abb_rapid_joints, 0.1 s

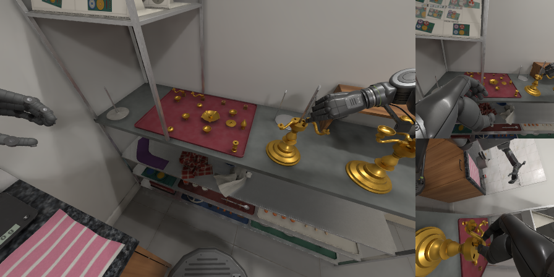R joints 86 69 -79 72 142 -81 -121, 498 -370 218, 49 35 -80, -37 91 17, 0, tips 15 36 124, 16 56 125, 7 45 63, -10 43 56, -22 42 51. L joints 82 113 -58 125 140 -52 13, 302 318 365, 8 -70 -71, -98 10 -20, 40, tips 15 -20 124, 21 -74 125, 4 -74 125, -12 -75 122, -27 -77 109. Torso joints 321. Base. Head -1 45. Camera 82 -2 563, 69 -1 -72, -1 -100 0
T_ROB_R: MoveAbsJ [85.5,68.9,-79.0,71.5,142.5,-81.2,-121.4], vmax, fine, tool0;
T_ROB_R: g_MoveTo 0.0;
T_ROB_R: Set_thumb [15.2,36.0,123.6];
T_ROB_R: Set_index [16.1,56.4,124.8];
T_ROB_R: Set_middle [6.5,44.7,62.9];
T_ROB_R: Set_ring [-10.4,43.3,55.7];
T_ROB_R: Set_little [-22.2,42.1,50.7];
T_ROB_L: MoveAbsJ [81.5,113.3,-57.6,124.7,139.9,-51.7,13.3], vmax, fine, tool0;
T_ROB_L: g_MoveTo 39.5;
T_ROB_L: Set_thumb [15.2,-19.7,124.0];
T_ROB_L: Set_index [21.0,-74.3,125.1];
T_ROB_L: Set_middle [4.1,-74.2,125.0];
T_ROB_L: Set_ring [-12.4,-74.9,121.6];
T_ROB_L: Set_little [-27.5,-76.7,108.9];
Set_torso [320.8];
Set_base [0.0,0.0,0.0];
Set_head [-0.8,45.0];

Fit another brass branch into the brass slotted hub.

T_ROB_R: MoveAbsJ [85.1,68.5,-79.0,70.7,143.0,-82.0,-121.9], vmax, fine, tool0;
T_ROB_R: Set_thumb [19.6,63.9,110.6];
T_ROB_R: Set_index [21.8,29.2,110.9];
T_ROB_R: Set_middle [6.5,44.7,62.7];
T_ROB_R: Set_ring [-10.8,42.8,55.4];
T_ROB_R: Set_little [-21.8,42.1,50.6];
T_ROB_L: g_MoveTo 39.6;
T_ROB_L: Set_thumb [15.3,-19.5,124.1];
T_ROB_L: Set_index [21.0,-74.4,125.1];
T_ROB_L: Set_middle [4.1,-74.3,125.1];
T_ROB_L: Set_ring [-12.4,-74.6,121.6];
T_ROB_L: Set_little [-27.4,-77.3,108.9];
